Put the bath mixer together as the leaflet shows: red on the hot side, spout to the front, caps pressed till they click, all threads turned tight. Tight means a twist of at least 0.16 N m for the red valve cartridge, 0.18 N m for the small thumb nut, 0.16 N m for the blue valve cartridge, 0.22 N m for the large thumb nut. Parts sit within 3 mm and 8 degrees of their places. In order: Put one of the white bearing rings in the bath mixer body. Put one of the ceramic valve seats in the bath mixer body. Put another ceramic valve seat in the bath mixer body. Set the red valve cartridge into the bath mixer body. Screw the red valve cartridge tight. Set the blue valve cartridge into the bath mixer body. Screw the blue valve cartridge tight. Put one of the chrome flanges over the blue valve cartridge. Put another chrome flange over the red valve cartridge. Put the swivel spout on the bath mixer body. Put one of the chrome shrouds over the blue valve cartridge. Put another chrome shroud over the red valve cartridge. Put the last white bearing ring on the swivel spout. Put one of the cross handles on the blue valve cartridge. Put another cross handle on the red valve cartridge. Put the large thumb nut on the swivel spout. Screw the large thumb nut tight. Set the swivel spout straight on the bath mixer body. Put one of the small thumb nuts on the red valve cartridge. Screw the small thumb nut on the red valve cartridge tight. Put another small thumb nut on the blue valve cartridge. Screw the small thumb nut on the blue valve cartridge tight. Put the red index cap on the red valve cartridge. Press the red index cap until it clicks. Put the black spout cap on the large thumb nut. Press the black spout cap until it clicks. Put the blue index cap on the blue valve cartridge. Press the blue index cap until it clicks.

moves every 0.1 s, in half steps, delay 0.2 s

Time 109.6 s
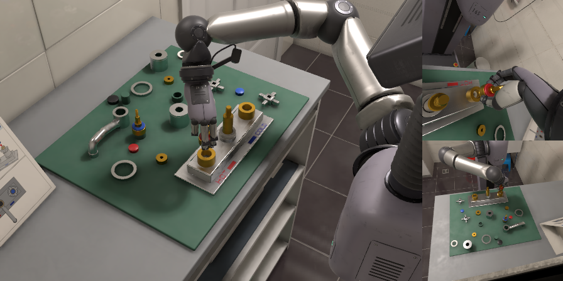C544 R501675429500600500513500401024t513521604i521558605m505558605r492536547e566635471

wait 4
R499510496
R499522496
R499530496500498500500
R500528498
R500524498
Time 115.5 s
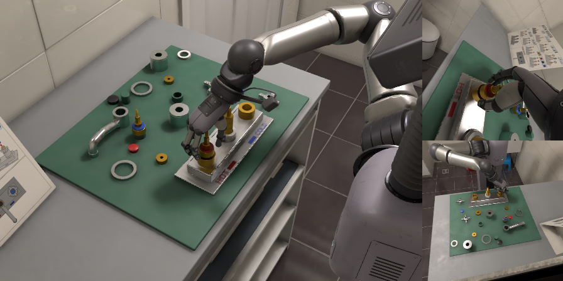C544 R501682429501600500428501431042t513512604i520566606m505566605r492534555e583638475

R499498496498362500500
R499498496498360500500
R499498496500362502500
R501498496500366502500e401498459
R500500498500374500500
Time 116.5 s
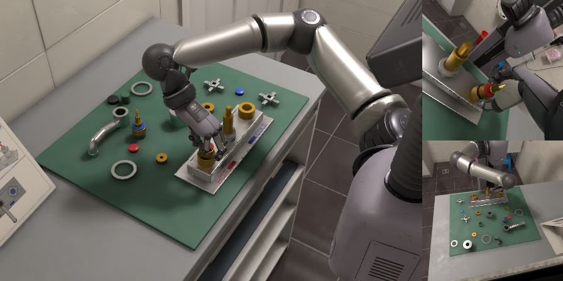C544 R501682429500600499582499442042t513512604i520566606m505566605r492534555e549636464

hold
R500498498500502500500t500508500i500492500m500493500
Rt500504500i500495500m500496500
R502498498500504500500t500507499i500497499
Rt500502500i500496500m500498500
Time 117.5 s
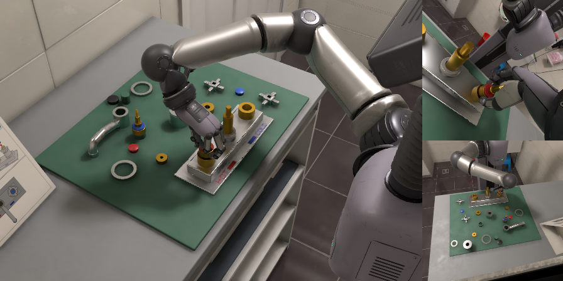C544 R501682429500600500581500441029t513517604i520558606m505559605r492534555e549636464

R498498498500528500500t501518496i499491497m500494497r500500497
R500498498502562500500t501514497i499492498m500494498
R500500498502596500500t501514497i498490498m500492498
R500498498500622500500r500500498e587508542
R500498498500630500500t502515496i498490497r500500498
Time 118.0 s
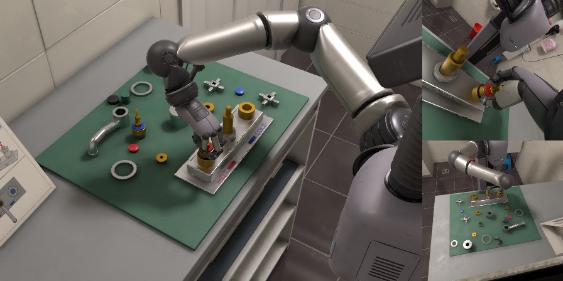C544 R501682429500600501550501414025t512520604i520557606m505558605r492534552e555636467

R500500498500632500500t503518495i499489497m499491497r500500498
R498500498500632500500t503520494i499488496r500500498
R500500500500632502500r500500498e602510519
R500500500500632502500m500491497r500501498
R500498498500628502500
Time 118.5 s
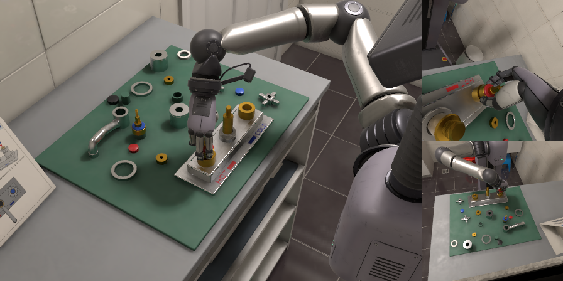C544 R501682429501600501465501406024t512520604i521556605m505557605r492534549e576637474

R500498498500624502500
R500498498500620500500e532482495
R500500498500620500500t504519495r500501499
R500500498500622500500
R500500498502626500500e455434473
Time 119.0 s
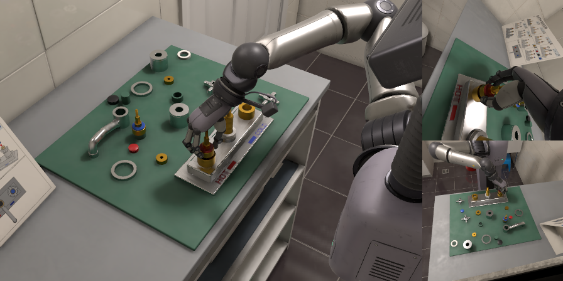C544 R501682429501600499402501481024t511520604i521556605m505558605r492535548e587635474

R500498498502630500500
R500498498502634500500
R500498498504634501500e395416431
R500500498504634499500t505519494r500501499
R500500498504628499500
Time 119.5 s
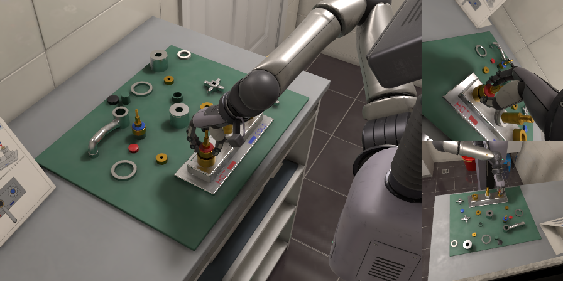C544 R501682429500600499429501571024t512520604i521556605m505557605r492536547e573618465

R500498498502618498500e411464431
R501498496502588498500
R501498496502550498500
R501498496502520498500
hold
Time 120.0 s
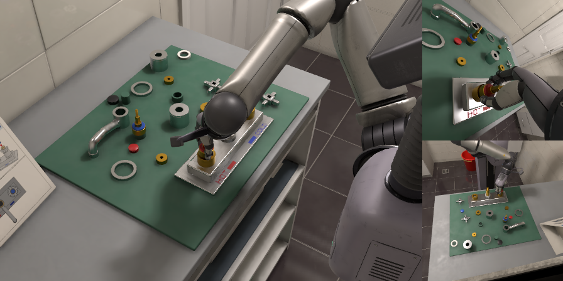C544 R501682429500600499489501599024t513520604i521557605m505557605r492537546e557611452

hold
Ri497488497
R500498498500498500500t502509498i498494499m500496499
R500498498500496500500t500499500i501500500m500501500
R500498498500488500500t500498500i501501500m500502500
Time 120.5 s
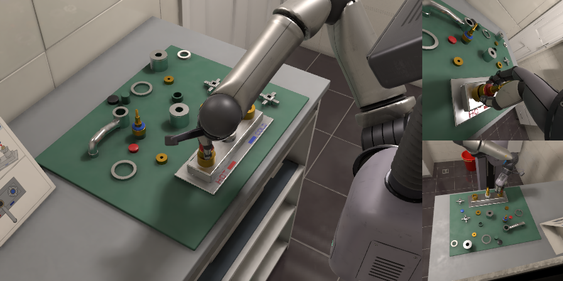C544 R501682429500600500490500599025t514520604i521557606m505558605r492537546e556611452

R500500498500472500500t500497500i501503500m500503500
R500500498500436500500t500497500i500504500m500504500e541514536
R500500498500402500500t500493500i499508500m500508500r500499503
R500498498500378500500t499495500m500506500r500499504e591548576
R500498498500370502500r500499504
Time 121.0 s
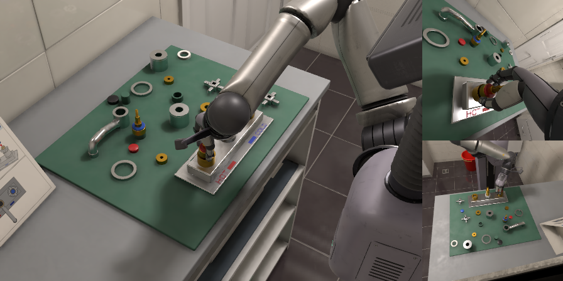C544 R501683429501600500459501591035t513515604i522562606m505563605r492536547e562612457

R500498498500368502500i499501499r500499505
R500498498500368502500r500499504
R500498498500368500500r500499504
R500500498500372500500e559582536
R498498500502374502500
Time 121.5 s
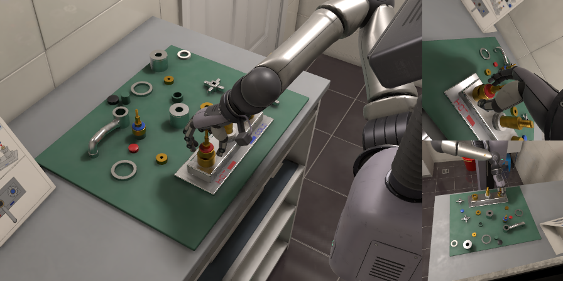C544 R501682429501600499401501517042t513512604i520566605m505567605r492534554e583628471

R498500500500376502500
R498498500500376502500
R498498500500376502500
R498498498500372502500
R498498498500368502500
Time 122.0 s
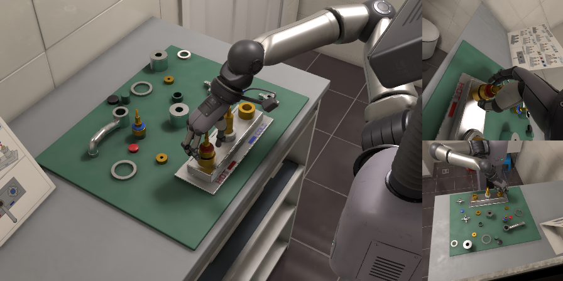C544 R501682429501600500434501425042t513512604i520566605m505567605r492534555e584637475

R499500496498366500500e405500486
R499500496498366500500
R501500496498366500500
R500498498500366502500
R500498498500372502500
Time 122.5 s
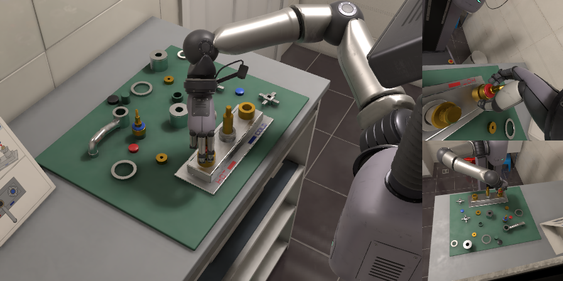C544 R501683429501600500527500404042t513512604i520566605m505567605r492534555e564637471

R500498498500382500500
R500498498500412498500e442502468
R500498498500450498500
hold
hold
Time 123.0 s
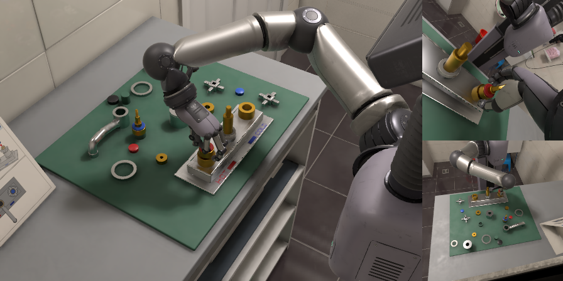C544 R501682429501600499582499443042t513512604i520566605m505567605r492534555e549636464

hold
R501500496502500500500t500501500m500499500
Rt500509500i500491500m500491500
R500498498502502502500t500503500i500499500m500499500
R500498498t500509499i499496500m500496499r500500499
R500498498500504500500t500504500i500496500m500495500r500500501
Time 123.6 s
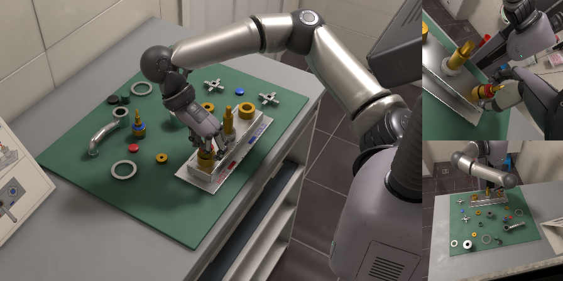C544 R501682429500600500582500443032t513517605i520561605m505562605r492534555e549636464

R500498498500504500500i500496500m500495500
Rt500498500i500496500m500496500
R501498496500504500500t500501500i499500500m500499500
R501500496500506500500t501509498i500497499m500496498r500500499
R498500498500514500500t501517496i499493498m500492497r500500497
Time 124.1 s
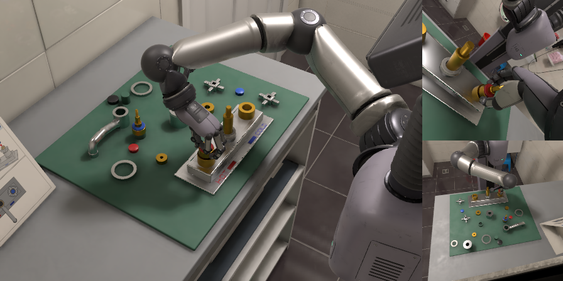C544 R501682429500600500581500441029t512518604i520559605m505559605r492534556e549636464

R500498498500528500500t502520495i499491498m500491497
R500498498500562500500t502519495m500491497
R500498498500596500500i499491498m500490497r500500498
R500498498500622500500r500500498
R500498498500630500500r500500498e599508541
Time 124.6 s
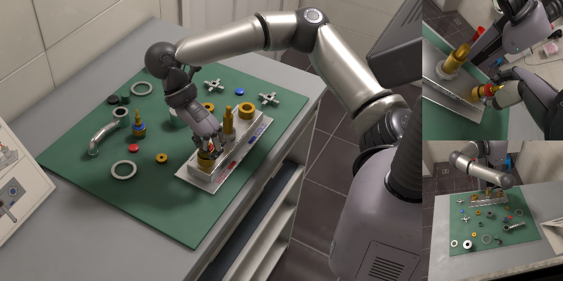C544 R501682429500600500558500419025t512521604i520558605m505558605r492534553e555636467

R500498498500632500500r500500498
R500500498500632500500
R500500498500632500500r500500498
R500500498500632502500
R500498498500628502500r500501498e577502505
